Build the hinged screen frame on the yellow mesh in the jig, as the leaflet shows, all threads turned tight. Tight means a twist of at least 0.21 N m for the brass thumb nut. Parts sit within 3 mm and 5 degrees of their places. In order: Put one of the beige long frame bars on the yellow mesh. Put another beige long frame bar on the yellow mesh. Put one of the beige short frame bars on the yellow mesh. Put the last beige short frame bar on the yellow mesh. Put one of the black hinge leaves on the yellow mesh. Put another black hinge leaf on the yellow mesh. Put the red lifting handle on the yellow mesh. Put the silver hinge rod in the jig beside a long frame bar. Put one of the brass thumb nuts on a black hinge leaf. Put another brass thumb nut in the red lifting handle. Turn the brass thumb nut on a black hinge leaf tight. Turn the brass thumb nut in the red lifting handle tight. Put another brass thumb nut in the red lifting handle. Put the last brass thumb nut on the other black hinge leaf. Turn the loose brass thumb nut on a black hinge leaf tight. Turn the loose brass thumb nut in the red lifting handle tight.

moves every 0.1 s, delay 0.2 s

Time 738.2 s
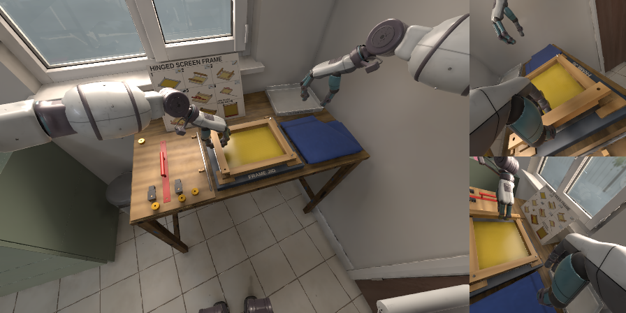C554 R580602396500600500418500557050t522523653i530593655m506593654e657536286 L482640368500600499404500471024t521464653i530420654m506419654e370556297 E492554

L500501498
hold
L501501499
L502501500
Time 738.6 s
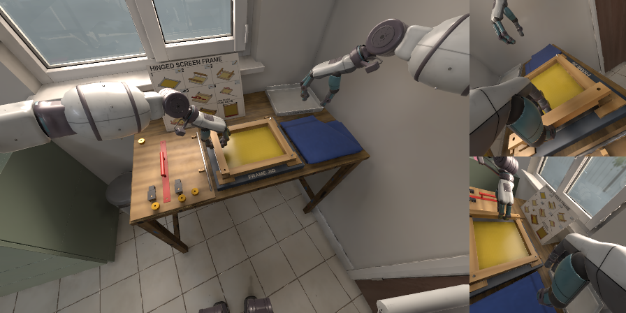C554 R580602396500600500418500557050t522523653i530593655m506593654e657536286 L482640368500600499404500471024t521464653i530420654m506419654e370556296 E492554

hold
L501500501
L499500501
L498500500
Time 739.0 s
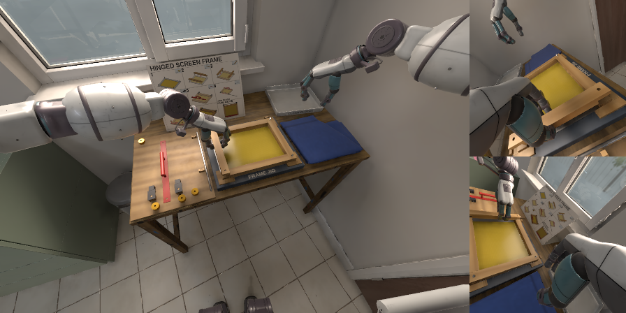C554 R580602396500600500418500557050t522523653i530593655m506593654e657536286 L483640368500600499404500471024t521464653i530420654m506419654e370556297 E492554

L499501500
hold
L501501500
L501501500
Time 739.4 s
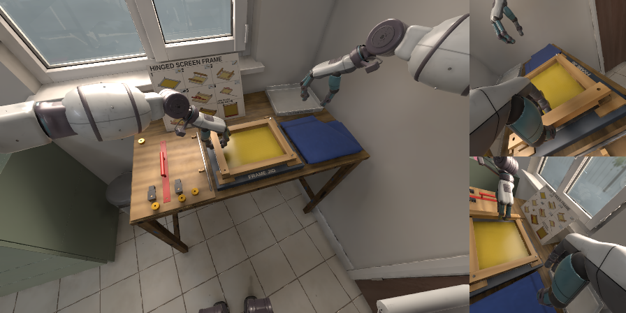C554 R580602396500600500418500557050t522523653i530593655m506593654e657536286 L482641368500600499404500471024t521464653i530420654m506419654e370556297 E492554

L501502500
L500502500
L499502500
L498502500
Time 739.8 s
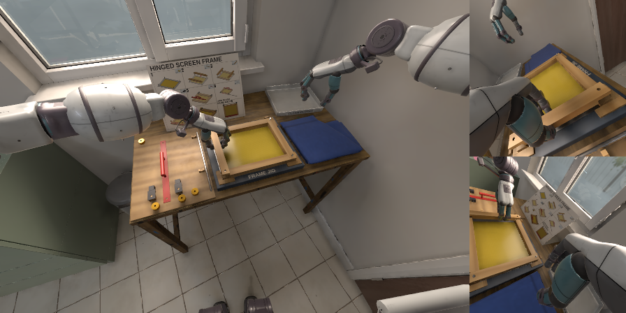C554 R580602396500600500418500557050t522523653i530593655m506593654e657536286 L483642368500600499404500471024t521464653i530420654m506419654e371557297 E492554

L499502501
L500502501
L500502500
L500501499
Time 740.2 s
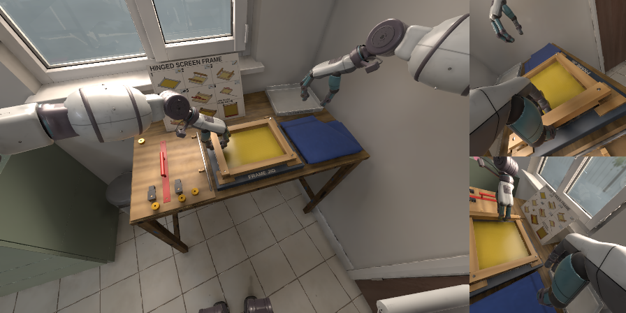C554 R580602396500600500418500557050t522523653i530593655m506593654e657536286 L482642368500600499404500471024t522464653i530420654m506419654e371557297 E492554

L500501498
L501502498
hold
L501502500
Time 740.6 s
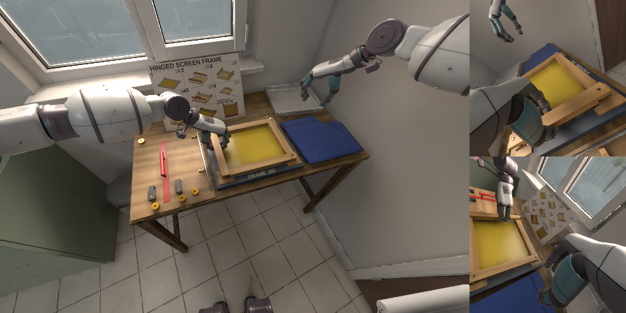C554 R580602396500600500418500557050t522523653i530593655m506593654e657536286 L482643368500600499404500471024t521464653i530420654m506419654e370557296 E492554

L501502501
L501503501e502499502
L500503501e502498502
L500503501
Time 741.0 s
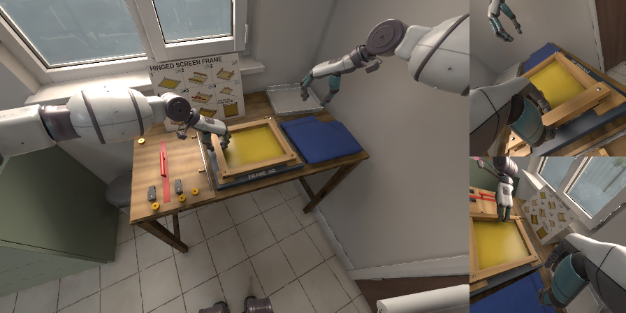C554 R580602396500600500418500557050t522523653i530593655m506593654e657536286 L483644368500600499404500471024t521464653i530420654m506419654e371558297 E492554

L500504500
L500504499
Lt503472490i499519493m501511495
hold
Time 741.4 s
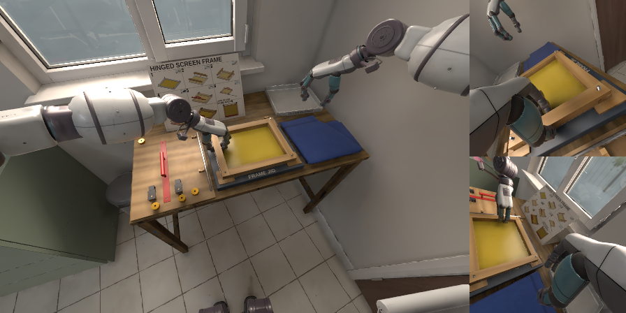C554 R580602396500600500418500557050t522523653i530593655m506593654e657536286 L483646368501600499404500471024t521464653i530420654m506419654e371558297 E492554

hold
Lt502485496i500510497m500505498
Lt500499500i501500500m499500500
Lt500501500i500499500m500499500
hold
Lt500500499i500499500m500499500
Lt500501500m500499500
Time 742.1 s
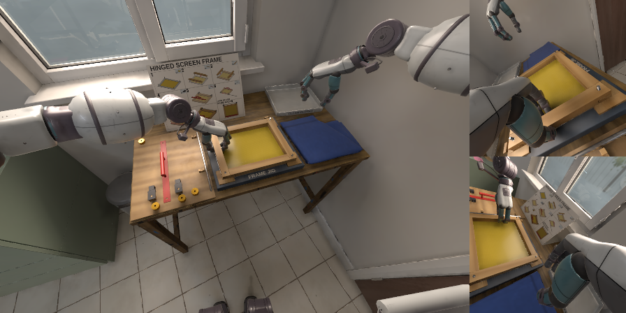C554 R580602396500600500418500557050t522523653i530593655m506593654e657536286 L483646368500600499404500471028t521466653i530418654m506417654e371558297 E492554

Lt500505500i500495500m500495500
Lt500508500i500493500m500493500
Lm500495500
Lt500503500i500498500
hold
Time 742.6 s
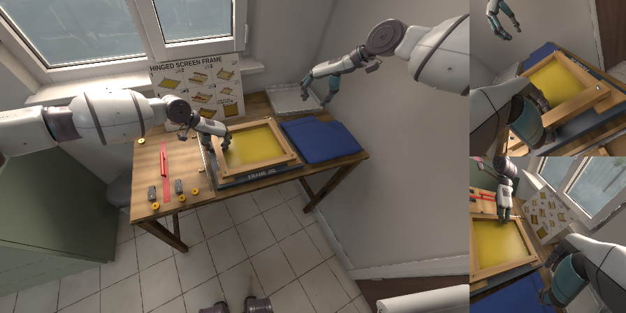C554 R580602396500600500418500557050t522523653i530593655m506593654e657536286 L483646368500600499404500471037t521470653i530413654m506413654e371558297 E492554

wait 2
L500499500
L500494500
L500485500
L500475501
